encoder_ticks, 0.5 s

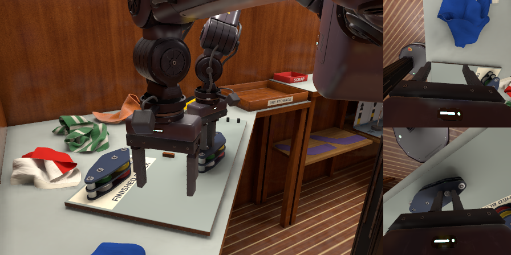R joints 119 -6 -132 104 -41 18 -135, 391 33 81, 0 0 -100, 46 89 0, 22. L joints 123 76 -126 120 -82 4 42, 385 347 146, 0 0 -100, 100 1 0, 79. Torso joints 731. Base. Camera 223 736 416, 27 -89 -37, -96 -29 0
3399,1979,547,3231,1587,2254,507,22,3442,2913,611,3412,1114,2093,2528,79,731,0,0,2048

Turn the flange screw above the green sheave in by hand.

3432,1950,513,3236,1644,2274,275,0,3442,2912,611,3412,1115,2094,2529,79,731,0,0,2048
